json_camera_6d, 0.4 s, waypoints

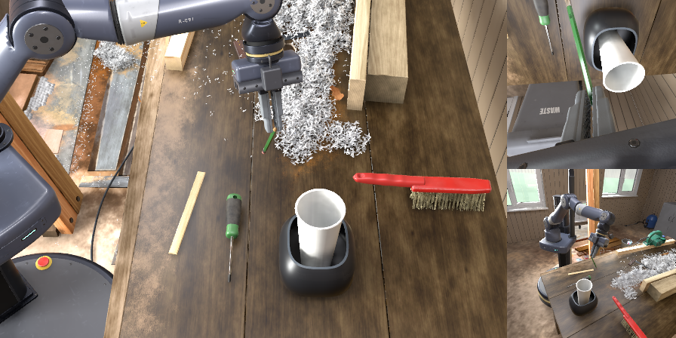R 35 -79 1193, 12 89 44, 97 -20 15, 6. Camera 1165, -3 -64 -77
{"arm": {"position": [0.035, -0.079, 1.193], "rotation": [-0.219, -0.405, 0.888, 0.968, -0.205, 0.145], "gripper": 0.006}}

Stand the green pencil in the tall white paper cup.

{"arm": {"position": [0.085, -0.079, 1.120], "rotation": [-0.281, -0.130, 0.951, 0.924, -0.303, 0.232], "gripper": 0.001}}
